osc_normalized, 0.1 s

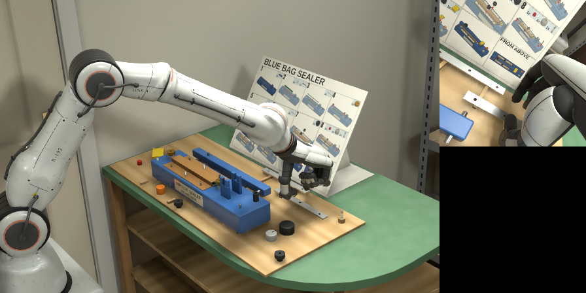R 747 -141 42, 2 5 -100, 100 0 2, 13, tips 24 43 154, 25 91 157, 9 62 105, -14 57 94, -30 55 84. Base. Camera -321 -1293 960, 52 73 -44, 80 -60 -5

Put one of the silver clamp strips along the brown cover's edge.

[-0.001, -0.001, -0.007, 0.000, 0.002, 0.014, 0.82, 0.000, 0.000, 0.000, 0.000, 0.000, 0.000, 0.000, 0.000, 0.000, 0.000, 0.000, 0.000, 0.000, 0.000, 0.000, 0.000, 0.000, 0.000]
